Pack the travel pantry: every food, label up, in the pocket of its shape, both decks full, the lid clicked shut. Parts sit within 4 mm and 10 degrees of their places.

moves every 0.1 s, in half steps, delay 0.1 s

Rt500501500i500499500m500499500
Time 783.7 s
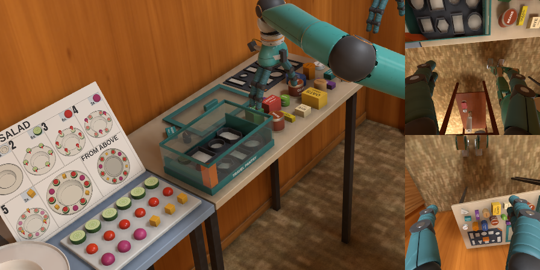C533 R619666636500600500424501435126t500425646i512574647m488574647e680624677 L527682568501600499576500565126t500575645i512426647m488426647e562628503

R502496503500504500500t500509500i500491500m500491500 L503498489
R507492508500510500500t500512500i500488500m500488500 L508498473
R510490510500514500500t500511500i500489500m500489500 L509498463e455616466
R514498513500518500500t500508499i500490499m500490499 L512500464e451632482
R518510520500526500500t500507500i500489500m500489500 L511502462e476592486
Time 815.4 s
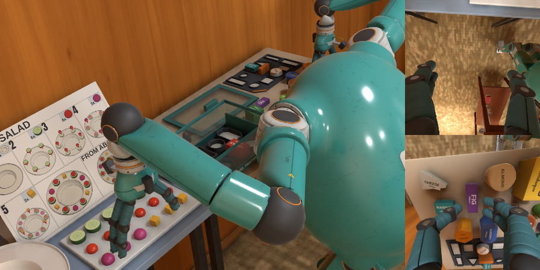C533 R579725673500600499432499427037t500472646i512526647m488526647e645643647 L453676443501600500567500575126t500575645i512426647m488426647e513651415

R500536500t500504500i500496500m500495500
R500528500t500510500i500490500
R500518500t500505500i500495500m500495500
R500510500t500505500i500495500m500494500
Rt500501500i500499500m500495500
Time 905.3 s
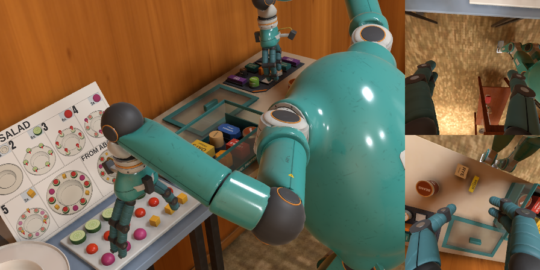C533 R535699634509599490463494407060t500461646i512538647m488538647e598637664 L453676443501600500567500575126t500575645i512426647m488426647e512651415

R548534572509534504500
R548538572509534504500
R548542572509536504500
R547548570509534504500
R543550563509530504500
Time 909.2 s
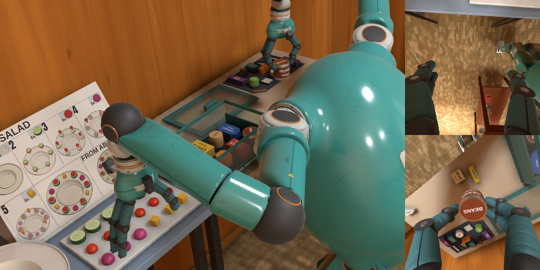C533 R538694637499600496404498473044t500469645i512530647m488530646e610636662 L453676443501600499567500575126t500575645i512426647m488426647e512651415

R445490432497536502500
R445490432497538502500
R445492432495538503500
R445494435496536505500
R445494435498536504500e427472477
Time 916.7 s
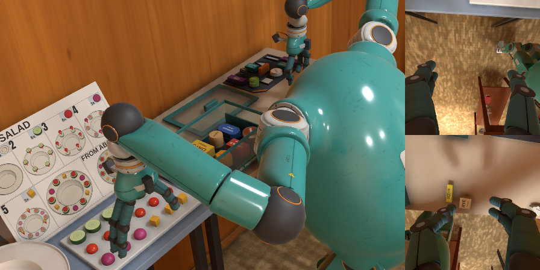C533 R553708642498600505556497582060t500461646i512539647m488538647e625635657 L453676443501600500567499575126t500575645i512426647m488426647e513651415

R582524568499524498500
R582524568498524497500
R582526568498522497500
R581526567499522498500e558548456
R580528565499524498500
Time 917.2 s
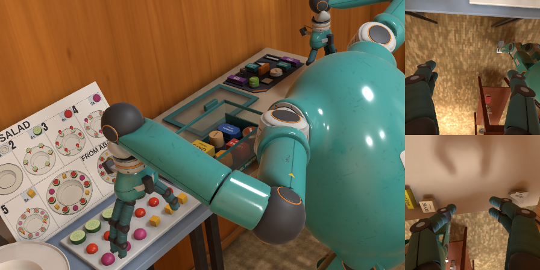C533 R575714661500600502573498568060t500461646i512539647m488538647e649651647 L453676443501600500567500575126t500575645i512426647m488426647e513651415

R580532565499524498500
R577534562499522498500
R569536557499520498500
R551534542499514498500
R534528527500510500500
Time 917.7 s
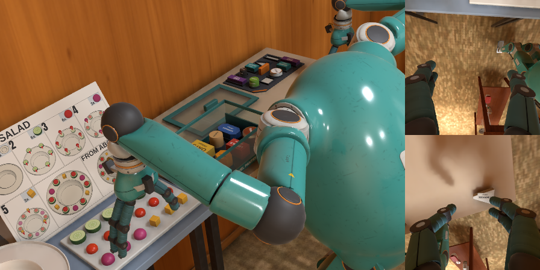C533 R596723678501600500586499551060t500461646i512539647m488538647e658657638 L453676443501600500567500575126t500575645i512426647m488426647e513651415

R515514514
hold
R500500500
hold
R499502498
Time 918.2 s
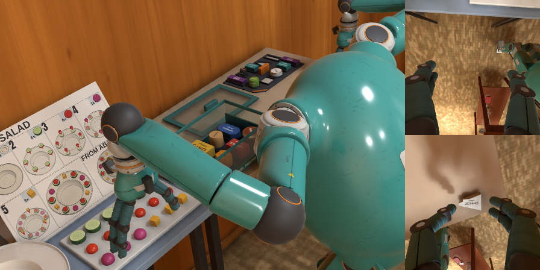C533 R600727682501600500588499547060t500461646i512539647m488538647e659657637 L453676443501600499567500575126t500575645i512426647m488426647e513651415

R497512495500498500500
R495520491500496500500e497486502
R496524493e497480502
R497526495t500504500i500496500m500496500e494488506
R499520498t500505500i500489500m500490500e496494505
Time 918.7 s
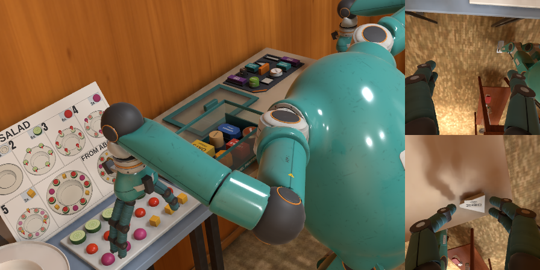C533 R600732680501600500587499549060t500461646i512539647m488538647e658655637 L453676443501600499567500575126t500575645i512426647m488426647e513651415

R500514500t500505500i500490500m500495500
R500508500t500505500i500495500m500495500
Rt500505500i500497500m500496500
Rt500504499i500496499m500497499
Rt500511498i500489498m500491498
Rt500518495i500484496m500486496
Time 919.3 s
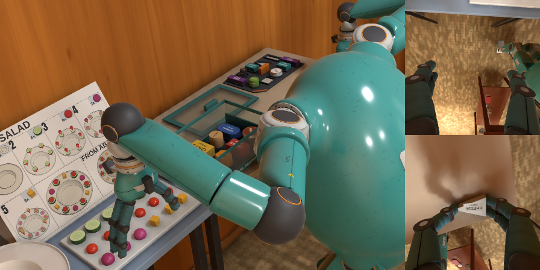C533 R599734680501600500587499549047t500467646i512531647m488531647e657654638 L453676443501600499567500575126t500575645i512426647m488426647e513651415

Rt500518495
R498498501500498500500m500487497
R494482501500492500500t500516496i500486497m500488498
R487464501500484500500t500515496i500487497m500489498
R474458499500468500500
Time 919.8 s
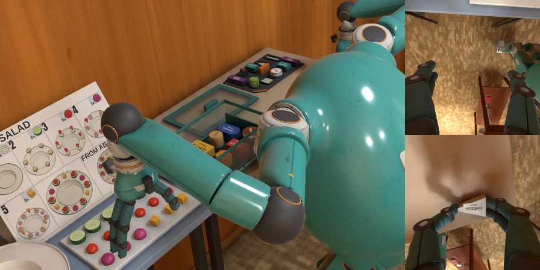C533 R599733680501600500586499551044t500468645i512529647m488530646e657654638 L453676443501600499567500575126t500575645i512426647m488426647e513651415

R461460499498450501500t500514497i500488497
R454466501498442501500m500490498
R453472502500440500500e474490526
R453478502500440500500e472492527
R452480500500440500500t500513497e470492528
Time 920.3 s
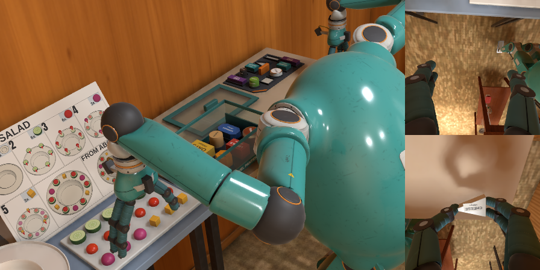C533 R589723680501600500555499584045t500467645i512529647m488530646e652651643 L453676443501600499567500575126t500575645i512426647m488426647e513651415

R452482500500440500500
R453486502500440500500
R454488501498438501500
R452488500498438501500
R452490500500440500500
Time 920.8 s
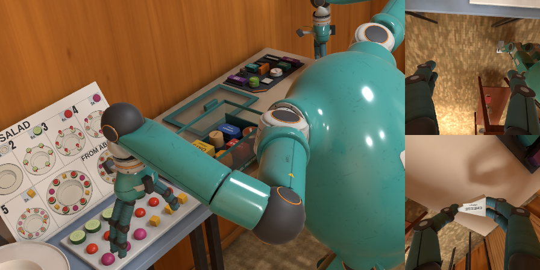C533 R576718680500600500499500600045t500467645i512529647m488530646e643647650 L453676443501600499567500575126t500575645i512426647m488426647e513651415

R452490500500440500500
R454490501500438500500
R454492501500440500500
R453494502500440500500
R452494500500440500500
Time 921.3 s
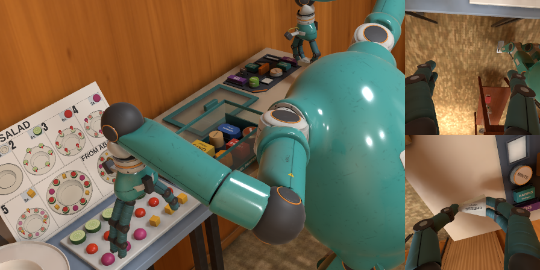C533 R563715680500600501444500583045t500467645i512529647m488530646e632643656 L453676443501600499567500575126t500575645i512426647m488426647e513651415

R453494499500440500500
R454494501500438500500e457484513
R454494501500438500500
R452494500500440500500
R453496499500440500500
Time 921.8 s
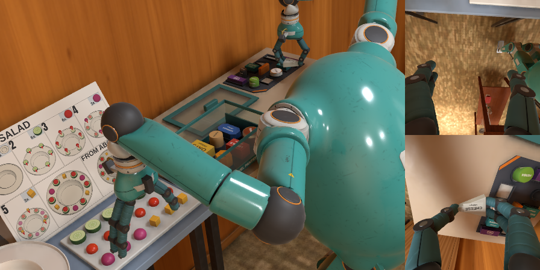C533 R550714680500600501408500538045t500467645i512529647m488530646e620639660 L453676443501600499567500575126t500575645i512426647m488426647e513651415

R454496501498438501500
R454496501498440501500
R452498500500440500500e454492508
R452498500501438502500e453492506
R453498502501438502500
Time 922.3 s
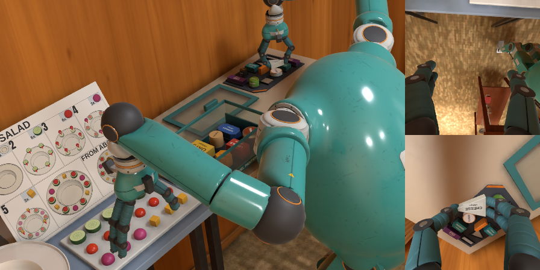C533 R537713680500600500402500481045t500467645i512529647m488530646e608637663 L453676443501600499567500575126t500575645i512426647m488426647e513651415

R454498501500440500500
R454498501500440500500
R453500499500438500500
R453500499500440500500
R454500501500440500500e454502501
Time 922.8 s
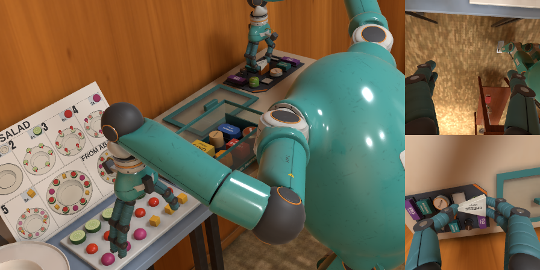C533 R524712680499600500429499430045t500467645i512529647m488530646e596638665 L453676443501600499567500575126t500575645i512426647m488426647e513651415

R454500501500438500500e452502500
R452500500501438502500e454508501
R453504499501440502500e456510500
R454506501500440500500
R453502502500440500500
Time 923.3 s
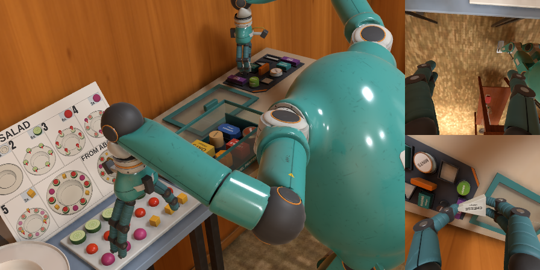C533 R511713679499600499480499402045t500467645i512529647m488530646e583640665 L453676443501600499567500575126t500575645i512426647m488426647e513651415

R454502501500440500500
R454504501501438502500
R454508501501438502500e452516493
R454508501500440500500e447514488
R453510499500442500500e449518487
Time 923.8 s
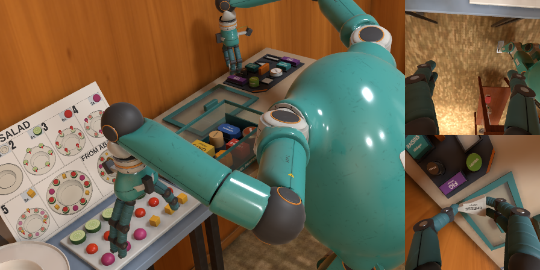C533 R498714680499600499537499407045t500467645i512529647m488530646e570645663 L453676443501600499567500575126t500575645i512426647m488426647e513651415

R456514500502444499500e454522487
R468518500502456499500e464518488
R479516500501472502500
R489510501501486502500
hold
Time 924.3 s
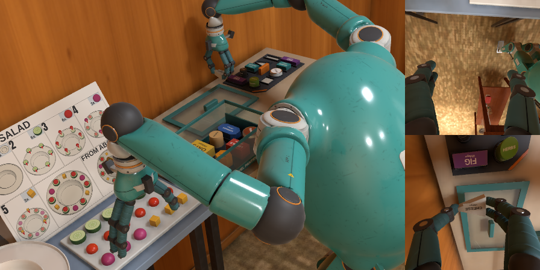C533 R488717679500600499574499432045t500467645i512529647m488530646e559650660 L453676443501600500567500575126t500575645i512426647m488426647e513651415

hold
hold
B500499500
B500495500
B500491500
B500486500
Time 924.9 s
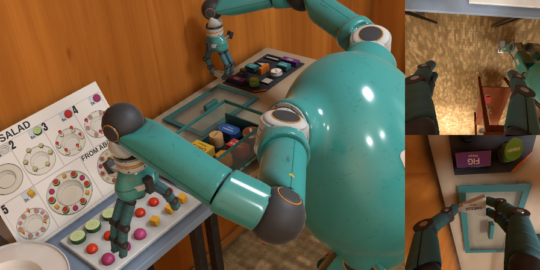C533 R488718680500600500575500434045t500467645i512529647m488530646e560650661 L454676443501600500567499575126t500575645i512426647m488426647e513651416

B500481500
B500477500
B500474500
B501471500
R500500500 B501468499
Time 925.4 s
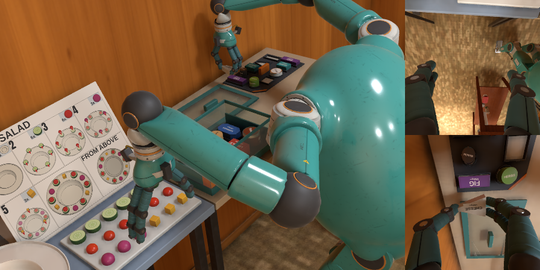C533 R496718689500600500575500434045t500467645i512529647m488530646e567650669 L462676452501600500567499575126t500575645i512426647m488426647e520651424

B500466499
B500464500
B500464500
B500464500
B500464500
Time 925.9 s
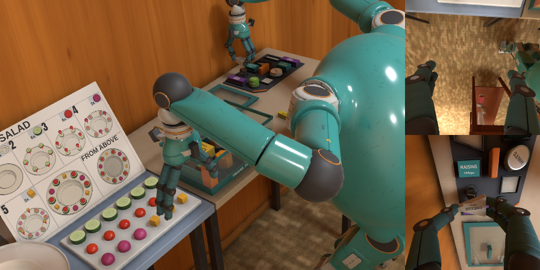C533 R509718704500600500575500433045t500467645i512529647m488530646e579650683 L474676467501600499567500574126t500575645i512426647m488426647e533651438

B501465500
B501467499
B500469499
B500472500
B500476500
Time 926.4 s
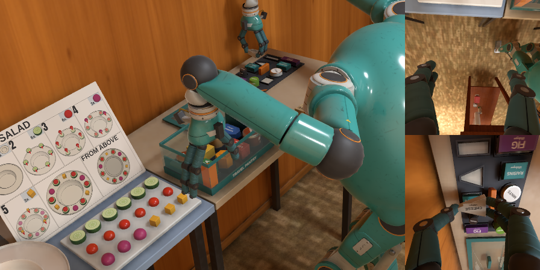C533 R521718718500600499575500433045t500467645i512529647m488530646e592650697 L486676482501600499567500574126t500575645i512426647m488426647e545651452

B500480500
B500484500
B500488500
B500493500
hold
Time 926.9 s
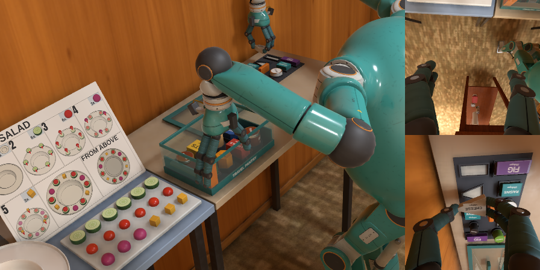C533 R528718725500600499575500433045t500467645i512529647m488530646e599650705 L493676489501600499567500574126t500575645i512426647m488426647e552651460

hold
hold
hold
hold
hold
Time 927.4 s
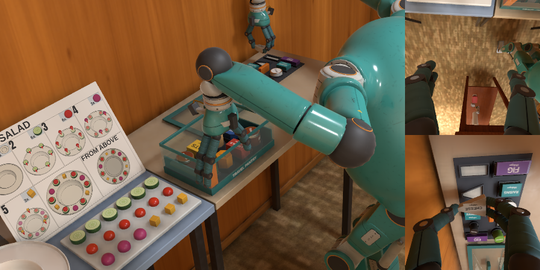C533 R528718725500600500575500433045t500467645i512529647m488530646e599650706 L493676488501600499567500574126t500575645i512426647m488426647e552651461

R500504500
R502510499500502500500
R503512501
R502512503500502500500
R501510502
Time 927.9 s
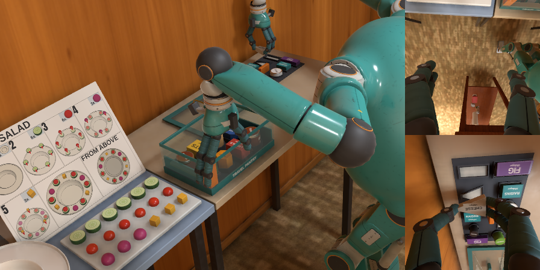C533 R528720725500600499574500433045t500467645i512529647m488530646e600651706 L493676489501600499567500574126t500575645i512426647m488426647e552651461

R500510500500502500500
R500510500
R502512499
R502512499
R501512502
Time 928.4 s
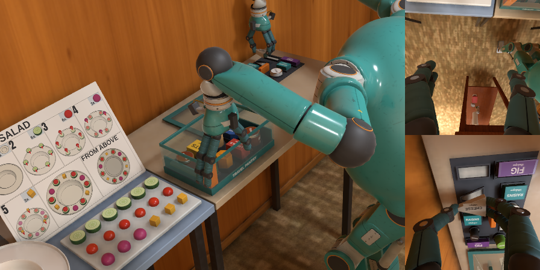C533 R528723725500600499573500432045t500467645i512529647m488530646e600652706 L493676489501600499567500574126t500575645i512426647m488426647e552651461

R500510500
R500510500500502500500
R500510500
R500512500
R500512500
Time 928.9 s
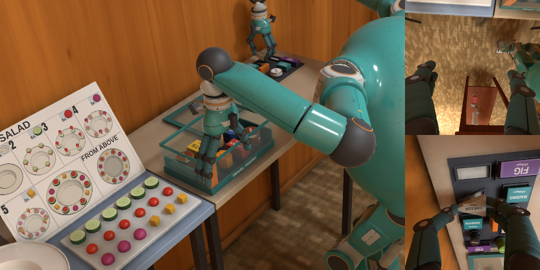C533 R528726726500600499572500431045t500467645i512529647m488530646e599654706 L493676489501600499567500574126t500575645i512426647m488426647e552651461

R502512499
R502510499
R501510502
R500512500
R500512500
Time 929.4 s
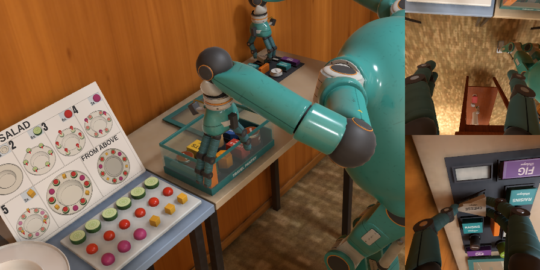C533 R529729726500600499572499431045t500467645i512529647m488530646e599656707 L493676489501600499567500574126t500575645i512426647m488426647e552651461

R500510500
R500510500t500512498i500490498m500492499
R500508500t500505499i500496499m500497499
Rt500499500i500501500m500501500
Rt500498500i500502500m500502500
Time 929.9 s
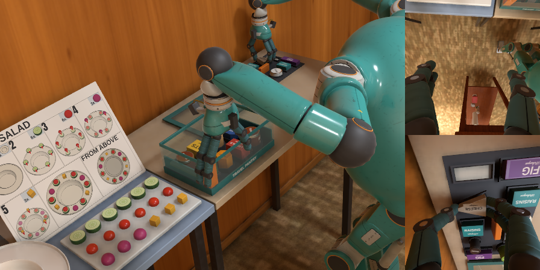C533 R528731726500600500573500431046t500467645i512530647m488530647e599657707 L493676488501600500567500574126t500575645i512426647m488426647e552651461

Rt500497500i500503500m500503500
Rt500497500i500503500m500503500
Rt500497500
hold
Rt500499500i500503500m500502500
Rt500501500
Rt500501500i500502500
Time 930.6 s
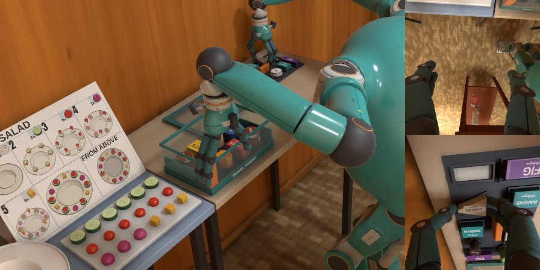C533 R529732726500600499572500431054t500463645i512534647m488535647e599657707 L493676489501600499567500574126t500575645i512426647m488426647e552651461

hold
hold
R499482498
R502460495t500503500i500497500m500497500e503472498
R504438479t500504500e515454498
R508426461t500503500
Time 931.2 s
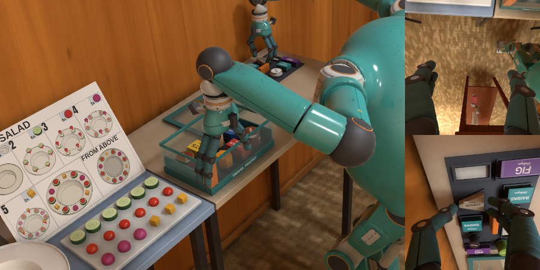C533 R529726725500600500572500431053t500464645i512534647m488534647e600655707 L493676489501600499567500574126t500575645i512426647m488426647e552651461

R516434438t500505499i500496499m500496499
R521450419t500500501i500499500m500499500
R523472407500502500500t500499500e530462499
R525486401e524468498
R525498398t500499500m500501500e515480498
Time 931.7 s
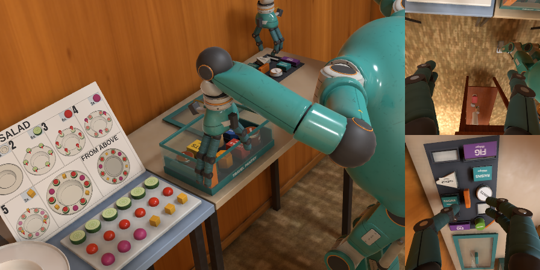C533 R534712704500600501572501430048t500467646i512532646m488532646e608642707 L493676488501600500567500574126t500575645i512426647m488426647e552651461

R524508399497500499500e505486497
R525512401e497488495
R525516401e492488493
R525518401498502501500e482490489
R525522401e478492489
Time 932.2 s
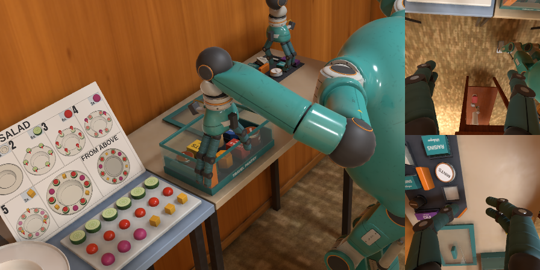C533 R542716677500600500571500430049t500466646i512532646m488533646e609637706 L493676489501600499567500574126t500575645i512426647m488426647e552651461

R525522401e468492484
R527526402
R523522402
R525522401
R524518404e445498467
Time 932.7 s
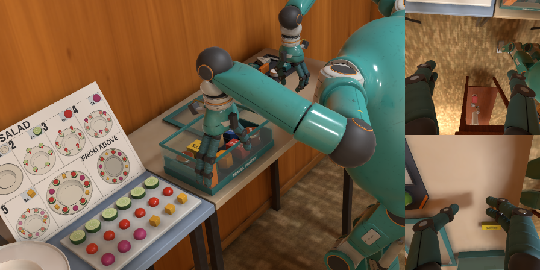C533 R549722650500600500571500430049t500466646i512532646m488533646e599636701 L493676489501600499567500574126t500575645i512426647m488426647e552651461

R522516409498500501500e447492463
R520510429e458492466
R512504452
R507502475
R502500492
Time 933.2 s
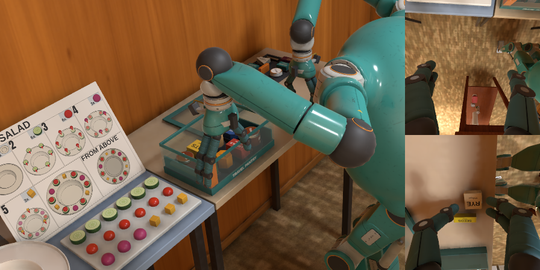C533 R555725630499600500571500430049t500466646i512532646m488533646e586635691 L493676488501600499567500574126t500575645i512426647m488426647e552651461

hold
hold
R500512504499500498500
R500524509
R501530506
R499528503t500504500i500496500m500496500
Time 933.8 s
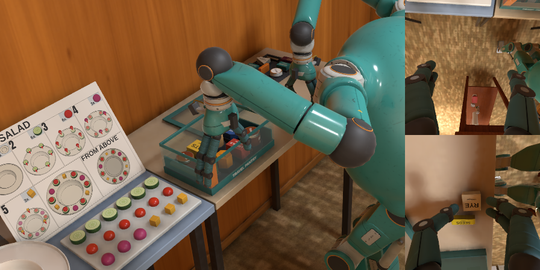C533 R555728631500600499571499429049t500466646i512532646m488533646e585637692 L493676488501600499567500574126t500575645i512426647m488426647e552651461

R500522500t500508500i500494500m500493500
R500514500t500506499i500496500m500496500
Rt500503500m500498500
R500502500t500505500i500495500m500495500
hold
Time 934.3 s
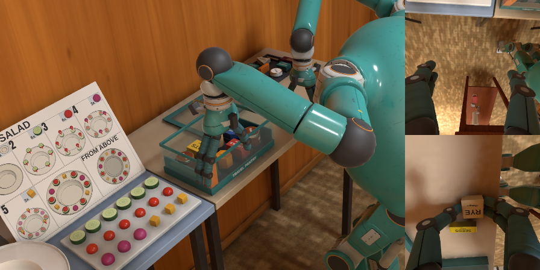C533 R555733631500600499571499430038t500473645i512528646m488528646e583640692 L493676488501600499567500574126t500575645i512426647m488426647e552651461

hold
Rt500506498i500496499m500497499
Rt500513495i500491497m500491497
R500498500t500517493i500488496m500488496
R498480501t500515495m500489497
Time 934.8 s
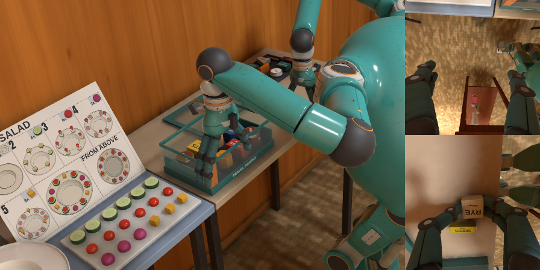C533 R555733631500600499571499430033t500475645i512525646m488525646e583640692 L493676489501600499567500574126t500575645i512426647m488426647e552651461

R496462509t500515495i500487497m500488497
R487450535t500516495m500487497
R475444562502498499500e551472526
R468450582i500487496e554480527
R466460590e553492530
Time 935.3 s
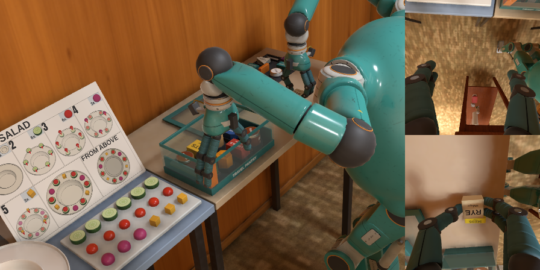C533 R551721641500600500572500430032t500476645i512525647m488525646e591635695 L493676489501600499567500574126t500575645i512426647m488426647e552651461

R465470596500498500500e545502527
R462478600502496499500t500514496i500488497m500488497e535506521
R463486601
R462492600502498499500
R462504600
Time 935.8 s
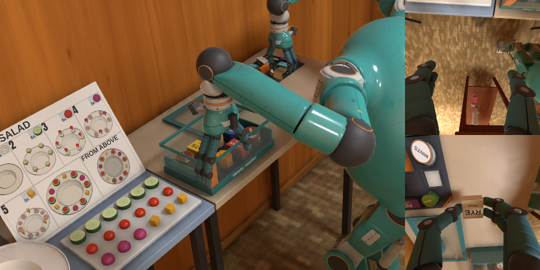C533 R540714668501600499573499432032t500475645i512525646m488525646e603636702 L493676488501600499567500574126t500575645i512426647m488426647e552651461

R463518597500498500500i500489497m500490497e498524508
R467536588t500514496
R473552570503498501500
R485556543503498501500t500513496i500490497
R494544517
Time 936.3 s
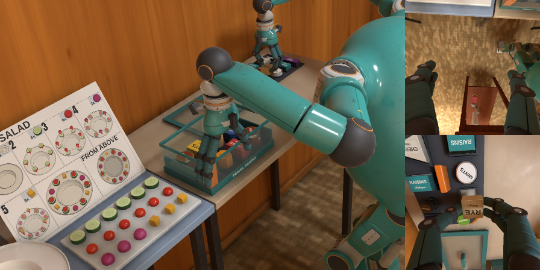C533 R531723690502600499574498433032t500475645i512525646m488525646e602644705 L493676489501600499567500574126t500575645i512426647m488426647e552651461

R498524505
R498508501
hold
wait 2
R499502498
R498506497
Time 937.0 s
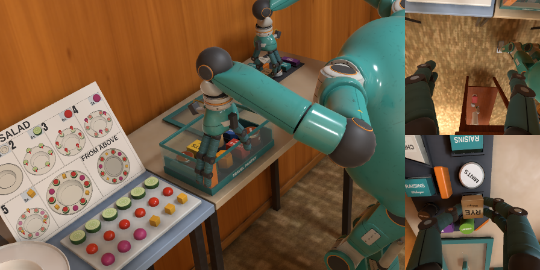C533 R531727692501600500574499433032t500475645i512525646m488525646e601648706 L493676489501600499567500574126t500575645i512426647m488426647e552651461

R500510496
R499510498
R500512500
R500512500
R500510500t500512497i500491498m500491498
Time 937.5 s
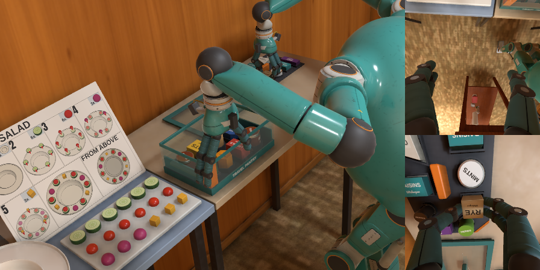C533 R530730691501600500574499433032t500475645i512525646m488525646e600649706 L493676489501600499567500574126t500575645i512426647m488426647e552651461

R500508500t500505499i500496499m500496499
Rt500499500i500501500m500501500
Rt500498500i500502500m500502500
Rt500497500i500503500m500503500
Rt500497500i500503500m500503500
hold
